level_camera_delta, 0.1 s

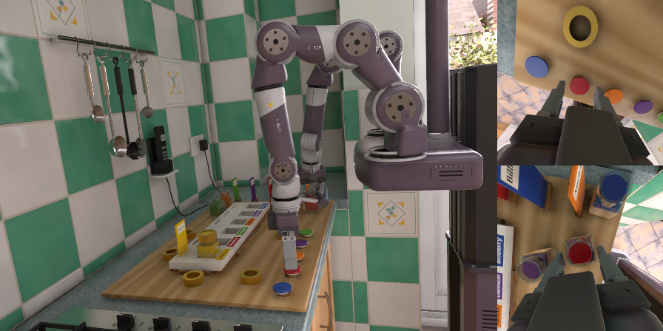R 190 375 1323, -3 95 31, 100 0 9, 64. L 63 386 845, 0 100 0, 8 0 100, 56. Base. Camera 443, -2 18 98, 100 10 0

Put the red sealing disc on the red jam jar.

R500503500500500500460 L500500500 B500500500
